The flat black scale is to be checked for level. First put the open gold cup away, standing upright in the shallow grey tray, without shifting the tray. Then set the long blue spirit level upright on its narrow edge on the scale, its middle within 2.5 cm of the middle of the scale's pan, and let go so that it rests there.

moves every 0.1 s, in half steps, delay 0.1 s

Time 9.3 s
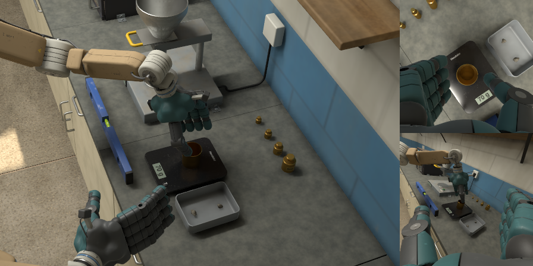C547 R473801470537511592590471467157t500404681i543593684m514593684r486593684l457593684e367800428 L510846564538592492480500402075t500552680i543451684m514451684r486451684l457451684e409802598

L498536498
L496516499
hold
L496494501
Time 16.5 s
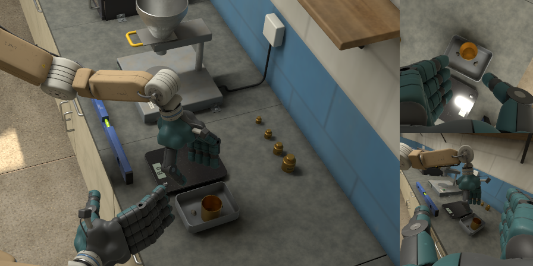C547 R473801470537510592590471467157t500404681i543593684m514593684r486593684l457593684e367800429 L509838531531592478435504424068t500548680i543455683m514455683r486455683l457455683e418801576

L417500577506516501500
L415498578506516501500
L415498580507518503500
L417498579507518503500
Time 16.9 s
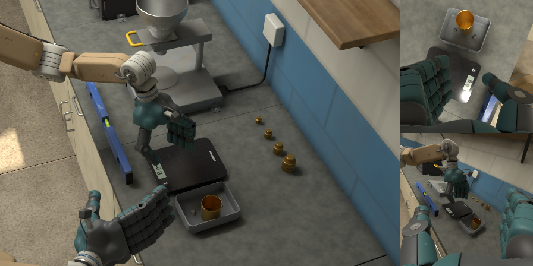C547 R473801470537510592590471467157t500404681i543593684m514593684r486593684l457593684e367800428 L492838548530593479427508432068t500548680i543455683m514455683r486455683l457455683e406805598

L417500579507518503500
L415498580507518503500
L417498579507516503500
L417500579506516501500
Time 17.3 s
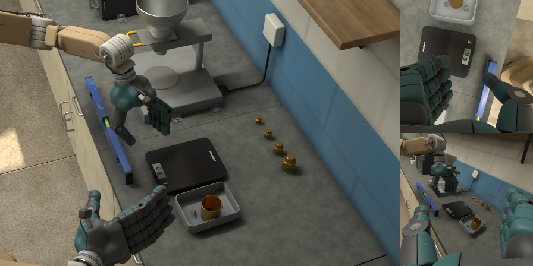C547 R473801470537510592590471467157t500404681i543593684m514593684r486593684l457593684e367800428 L475838565527594480419511443068t500548680i543455683m514455683r486455683l457455683e393798622

L415502580506516501500
L415510578507514503500
L418520575505514503500
L422528572504512501500
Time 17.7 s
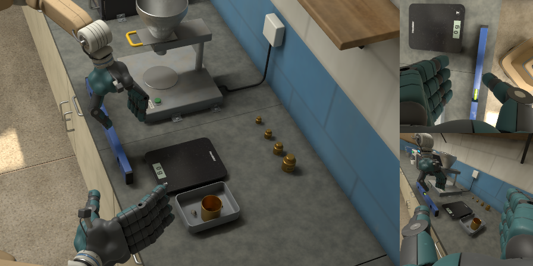C547 R473801470537510592590471467157t500404681i543593684m514593684r486593684l457593684e368800428 L457840582525595482413514453068t500548680i543455683m514455683r486455683l457455683e379773646

L429530569504510501500
L438526554
L454518541500502502500
L472506522
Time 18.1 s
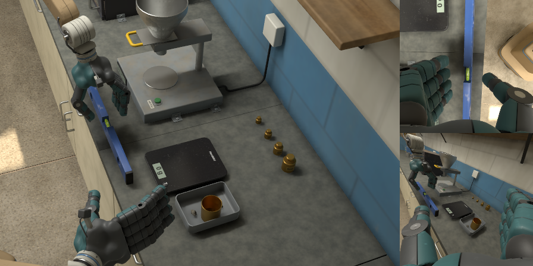C547 R473801470537510592590471467157t500404681i543593684m514593684r486593684l457593684e368800428 L444847595524596482410514458068t500548680i543455683m514455683r486455683l457455683e374740651

hold
hold
hold
L502508502t500497500i500503500m500503500r500503500l500503500
